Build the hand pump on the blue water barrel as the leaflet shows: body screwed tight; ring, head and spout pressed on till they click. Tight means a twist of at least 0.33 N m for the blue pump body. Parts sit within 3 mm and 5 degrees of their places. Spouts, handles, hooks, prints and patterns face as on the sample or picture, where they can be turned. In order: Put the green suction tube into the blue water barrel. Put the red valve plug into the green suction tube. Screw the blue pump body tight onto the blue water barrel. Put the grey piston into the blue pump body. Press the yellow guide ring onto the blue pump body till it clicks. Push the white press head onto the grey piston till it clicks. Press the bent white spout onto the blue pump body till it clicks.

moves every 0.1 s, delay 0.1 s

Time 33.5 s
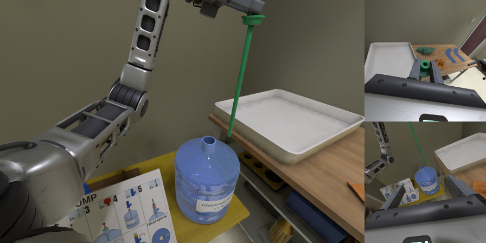C532 R581525261464533587593510534110e602556160 L540486357596529500500499400022e463535338 E534532

B500500509
B500500509
B500500509
B500500508
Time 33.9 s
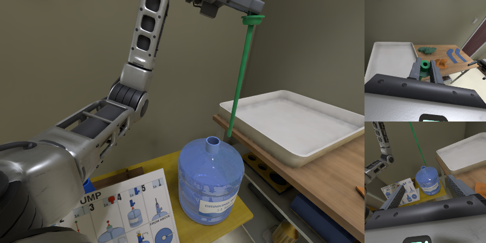C532 R581525261464533587593510534110e602556160 L540486357596529500500499400022e463535338 E534532

B500500499
hold
hold
hold
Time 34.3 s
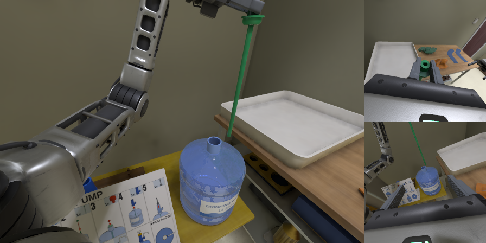C532 R581525261464533587593510534110e602556160 L540486357596529500500499400022e463535338 E534532

hold
hold
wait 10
B500500498
B500500494
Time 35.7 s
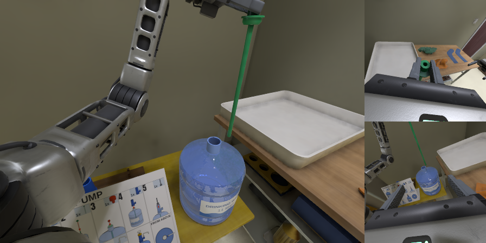C532 R581525261464533587593510534110e602556160 L540486357596529500500499400022e463535338 E534532

B500500491
B500500492
B500500501
L494503502500499500500
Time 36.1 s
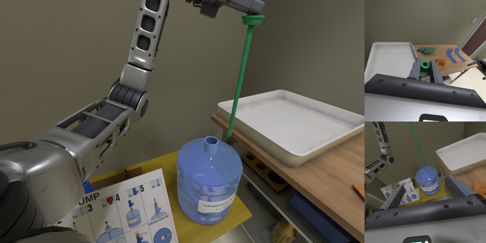C532 R581525261464533587593510534110e602556160 L540486357596530500500499400022e463535338 E534532

R499500501 L488506504500498500500
L485509504500497500500
L485511505500497501500
R501500499 L484511506500497501500
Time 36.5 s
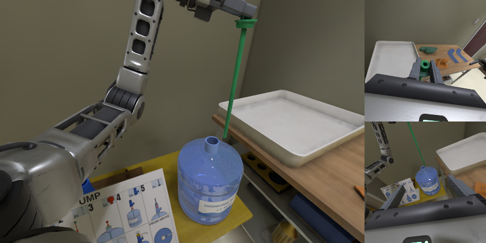C532 R581525261464533587593511534110e602555160 L535489358595530503503499400022e458539338 E534532

L484511505500497501500
R500500500 L487514504
L491518503500498500500
L496524501
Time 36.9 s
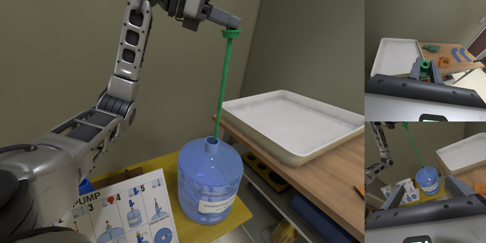C532 R581525261464533587593510534110e602556160 L529495360595531507507499400022e452545337 E534532

L499529500
L500537500e491531491
L500545500e490536488
L500550500e486537484
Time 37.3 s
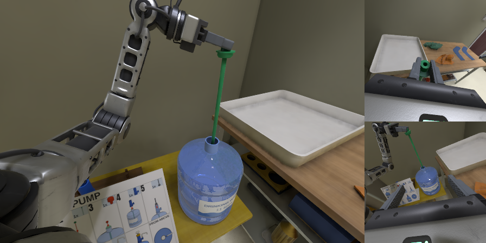C532 R581525261464533587593510534110e602556160 L528510360595530508508499400022e447558334 E534532

L500552500e485536482
L500552500e486534480
L500552500e487532478
L500551500
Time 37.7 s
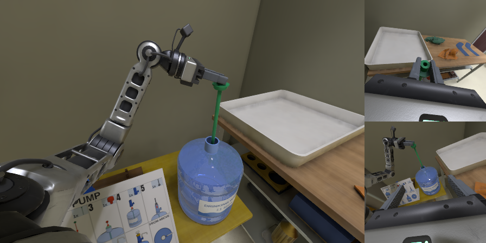C532 R581525261464533587593511534110e602555160 L528532360595530508508499400022e441573324 E534532

L500552500
L500552500
L500551500
L500549500e496521476
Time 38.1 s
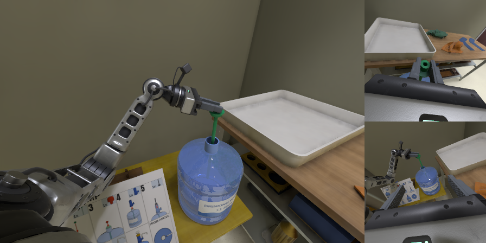C532 R581525261464533587593510534110e602556160 L528556360595530508508499400022e436584314 E534532

L500546500
L500535500
L500521500
L500510500
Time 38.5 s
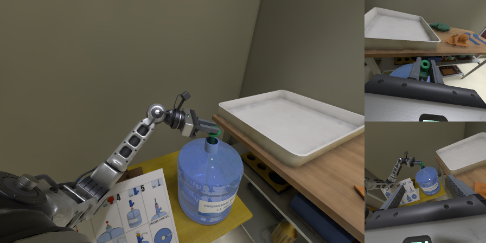C532 R581525261464533587593510534110e602556160 L528573360595530507508499400022e435590306 E534532

hold
hold
hold
L500505500
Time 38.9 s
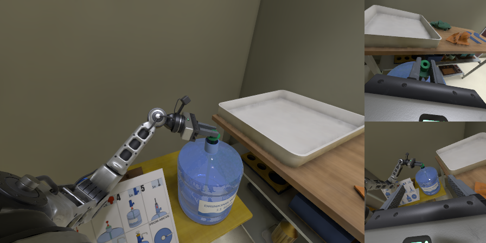C532 R581525261464533587593510534110e602556160 L528575360595530507508499400022e435590306 E534532

L499509501501500500500
L500511500
L500509500
L500509500
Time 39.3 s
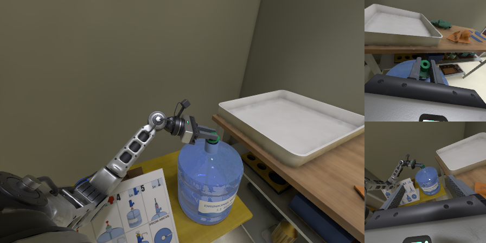C532 R581525261464533587593510534110e602556160 L528579360595530508508500400022e435591304 E534532

L500508500
L500505500
hold
hold
L500501500500500500518
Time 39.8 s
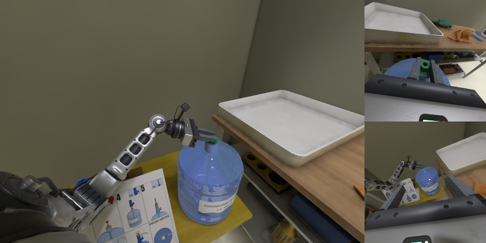C532 R581525261464533587593510534110e602556160 L528581360595530508508500400022e435592304 E534532

hold
hold
hold
L500496500
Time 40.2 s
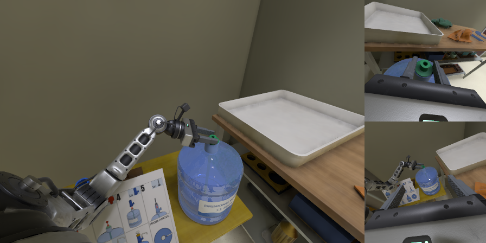C532 R581525261464533587593510534110e602556160 L528581360595530508508500400040e435592304 E534532

L500489500
L495488501500497502500
L486494502499492504500
L477503503499488506500e482500490
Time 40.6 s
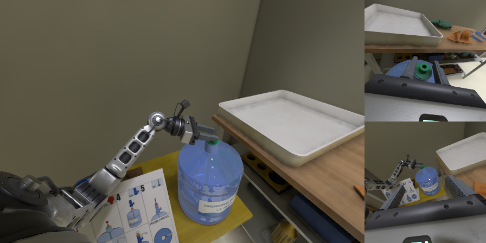C532 R581525261464533587593510534110e602556160 L526577361594532511512500401040e432591304 E534532

L471512505499486508500e479501485
L467518506498485508500e478501483
L465520506497484508500e478501481
L464521507497484508500e481500481
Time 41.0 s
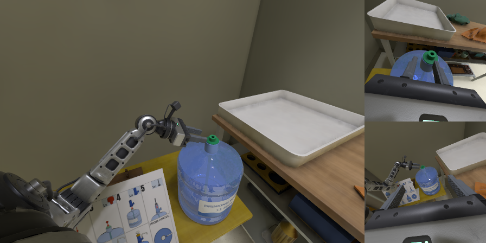C532 R581525261464533587593510535110e602556160 L513583363585543530533500406040e422591296 E534532

L463522508496485508500e483500482
L462523508495485508500e486500482
L461523507495484508500e488501482
L461524507495484508500e490501483
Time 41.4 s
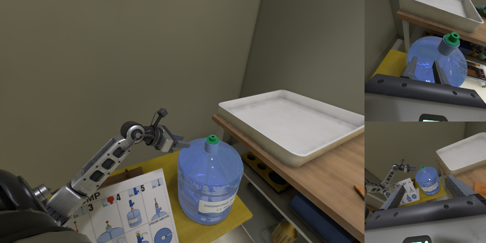C532 R581525261464533587593510534110e602556160 L496593366570555545554499416040e416591288 E534532

L461524508494485508500e492501485
L460524508494485507500
L459525507494484507500
L459525507493484507500
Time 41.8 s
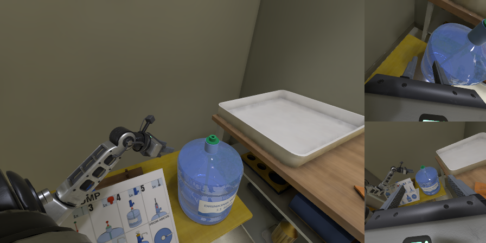C532 R581525261464533587593510534110e602556160 L478604369552566555573500431040e413591282 E534532

L459525507492485506500
L459525507492485505500
L459525506492484505500
L460524506492484505500
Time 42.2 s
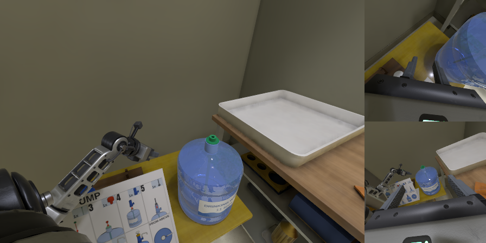C532 R581525261464533587593510534110e602556160 L460615372532576556587499451040e411591279 E534532

L460524505492485504500
L461523504492485503500
L462523504491484503500
L463523503491484503500
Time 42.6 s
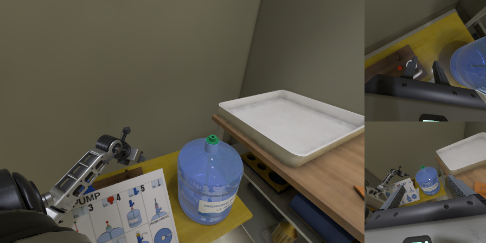C532 R581525261464533587593510534110e602556160 L443625374515585551596499473040e411591279 E534532

L464523503492484502500
L465523502492484501500
L466522501491485501500e505501508
L472519500492487501500
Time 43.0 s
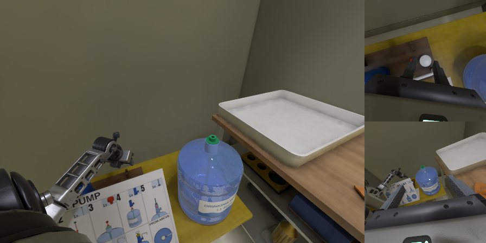C532 R581525261464533587593510534110e602556160 L427636375502591541600499497040e412591282 E534532

L481514499494490500500
L489507499497494500500e496496504
L495503499e495496501
Le498498500
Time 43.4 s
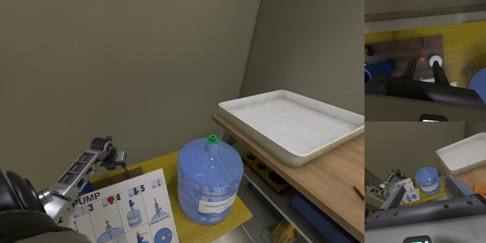C532 R581525261464533587593510534110e602556160 L419641375497594534600500510040e412590284 E534532

hold
hold
Le492495501
Le480484504
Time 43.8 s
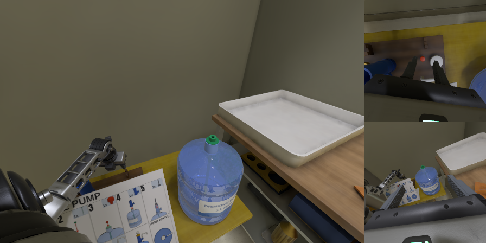C532 R581525261464533587593511534110e602556160 L419641375497594534600500510040e410589284 E534532

L500499501e474476507
Le474471509
Le476469510
Le479468512
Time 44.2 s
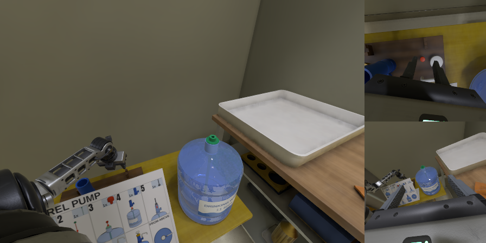C532 R581525261464533587593510534110e602556160 L419641375497594535600500510040e399577288 E534532

Le482467514
Le485466516
Le488465517
L501500500e492466518
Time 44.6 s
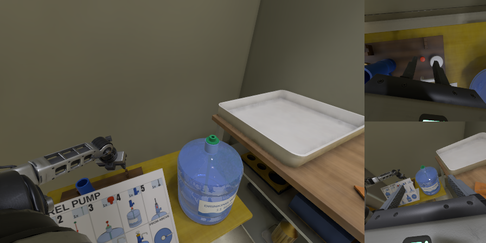C532 R581525261464533587593510534110e602556160 L419641375497594535600500510040e393562295 E534532

Le496468518
Le499470518
Le502472518
L500500500e503476515
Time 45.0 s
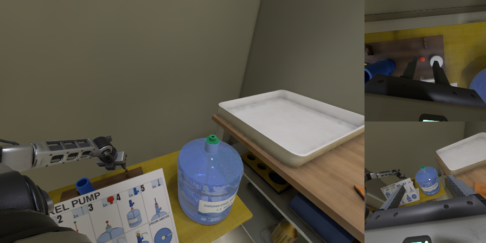C532 R581525261464533587593510534110e602556160 L419641375497594534600500510040e392549303 E534532

Le504483512
Le503487508
Le503490507
hold
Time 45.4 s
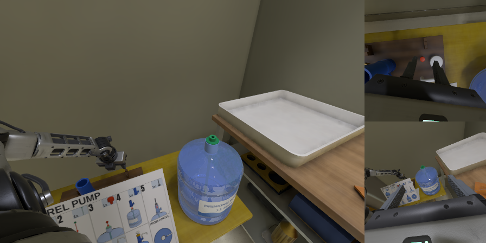C532 R581525261464533587593510534110e602556160 L419641375497594535600500510040e394543308 E534532

Le502494504
hold
hold
hold
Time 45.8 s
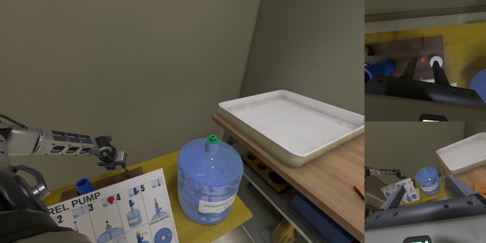C532 R581525261464533587593510534110e602556160 L419641375497594535600500510040e394541309 E534532

hold
L500506499499500500500
L500514499498500500497
L499526499496500500500
L499535498494499500500
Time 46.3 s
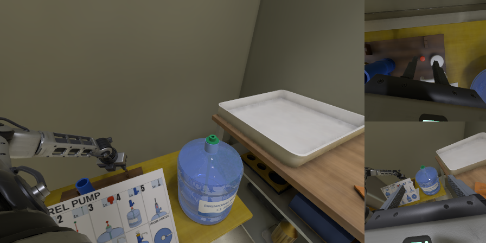C532 R581525261464533587593510534110e602556160 L419645375497595532600500510037e395548308 E534532

L500541497493499499500
L500542497494500500500
L500537498496500500500
L500529499
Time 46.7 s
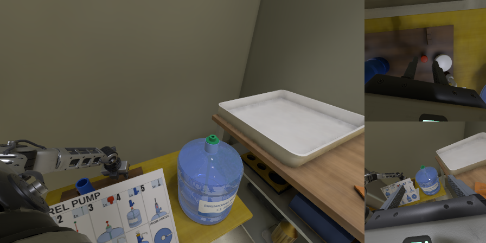C532 R581525261464533587593510534110e602556160 L419663373497597523599500510037e403565308 E534532

L500521500
L500514500
hold
L500501500
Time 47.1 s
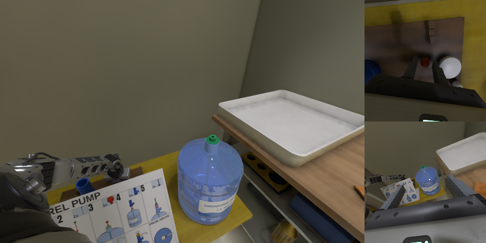C532 R581525261464533587593510534110e602556160 L419671373498597522599500510037e407570308 E534532

hold
hold
L499499501499501500500
L499499502499501499500
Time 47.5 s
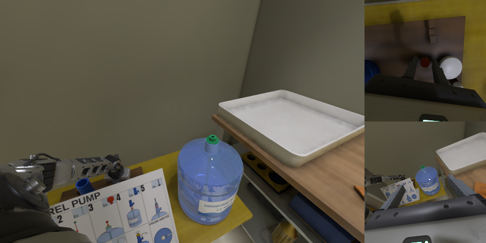C532 R581525261464533587593510534110e602556160 L419671373498598522600500510037e407570308 E534532

L500499502499500499500
hold
hold
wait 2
L500500499500500500497
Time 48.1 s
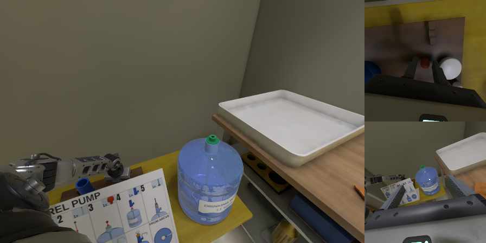C532 R581525261464533587593510534110e602556160 L419671374498598521600500510037e408570308 E534532

L500500499500500500496
L500500500500500500497
hold
L500500500500500500497
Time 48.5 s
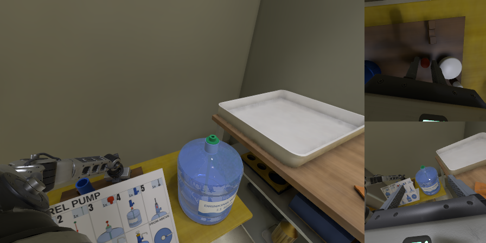C532 R581525261464533587593510534110e602556160 L419671374498598521600499510031e407570308 E534532

L500500500
L500500500500500500497
hold
L500500500500500500497
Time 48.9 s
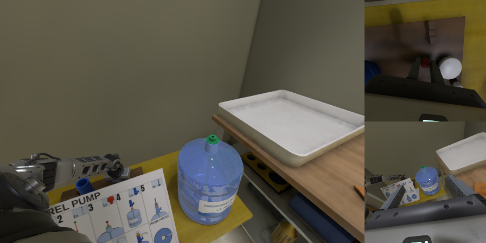C532 R581525261464533587593510534110e602556160 L419671374498598521600499510025e407570308 E534532

hold
L500500500500500500497
hold
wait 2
L500493500
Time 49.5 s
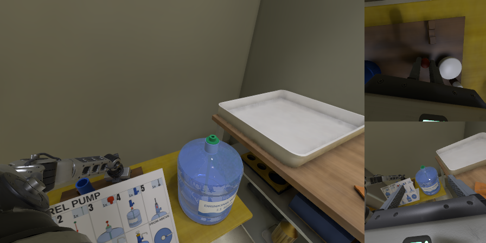C532 R581525261464533587593510534110e602556160 L419671374498598521600499510021e407570308 E534532

L502484500
L513475501500502500500
L527470501500504500500
L535467500500506501500
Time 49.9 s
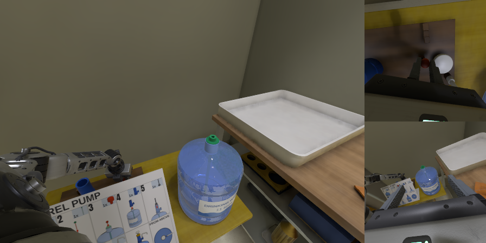C532 R581525261464533587593510534110e602556160 L425661374499598521600500507021e403563309 E534532

L539465499500507500500
L540463499500508500500
L539463498500509500500
L539463498500509500500
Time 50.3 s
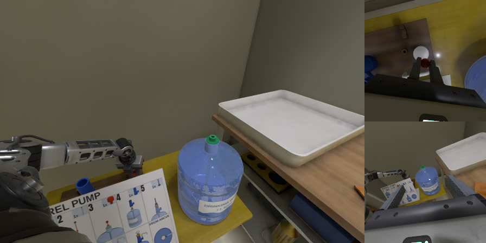C532 R581525261464533587593510534110e602556160 L442645373501598522600500495021e402557312 E534532

L539462498500508500500
L538462498500508500500
L538462497500509500500
L539462497500509500500
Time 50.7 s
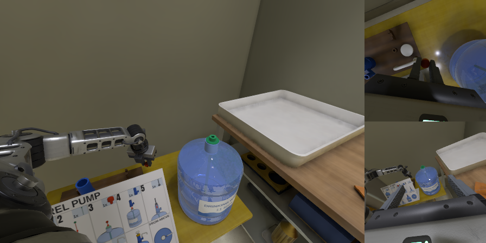C532 R581525261464533587593510534110e602556160 L459628372503598522598501482021e404556315 E534532

L539462497500509500500
L538462497499508500500
L538462497499508499500
L539463497500509499500
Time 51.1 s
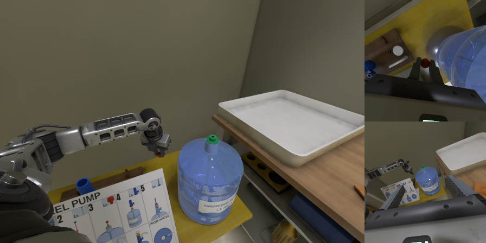C532 R581525261464533587593510534110e602556160 L476610371506598521595500469021e412558320 E534532

L539463496500509500500
L539463496500509500500
L539463496500509500500
L540464495500509500500
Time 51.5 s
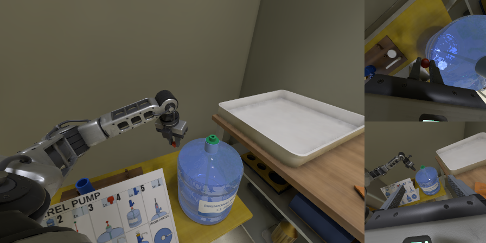C532 R581525261464533587593510534110e602556160 L493594369509598520590500456021e426559328 E534532

L540465493500509500500
L541466492500510500500e537486515
L542468491500510500500e534475515
L542472489500510500500e532472513
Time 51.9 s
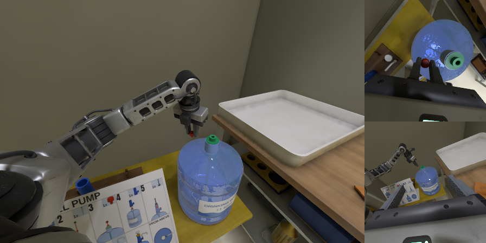C532 R581525261464533587593510534110e602556160 L512579366512598518582501443021e442553335 E534532

L539478488501510500500e529476509
L530487489501507500500e522484505
L519495491500504499500
L509500495500502499500
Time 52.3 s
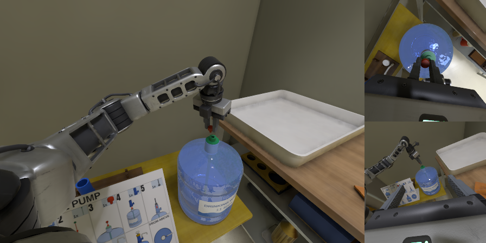C532 R581525261464533587593510534110e602556160 L525572361513597518576501435021e452545337 E534532

hold
hold
L499500500
hold
L500504500499500500500
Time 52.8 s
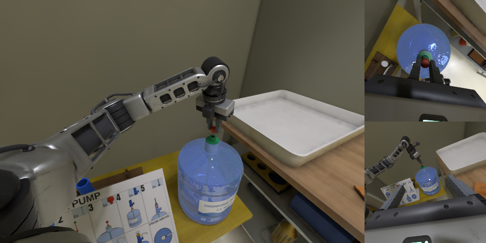C532 R581525261464533587593510534110e602556160 L526572361514597518575501434021e452545337 E534532

L500508499498500499500
L500510499498501499500
L500509500498501499500
L500508500
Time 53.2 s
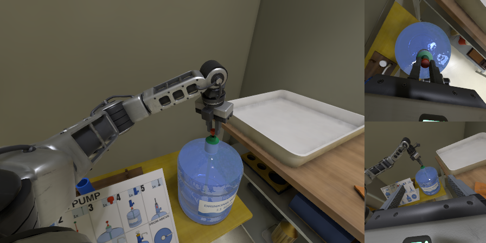C532 R581525261464533587593510534110e602556160 L526576361515598515575499433021e451547337 E534532

L500508500
L500507500
L500506500
hold
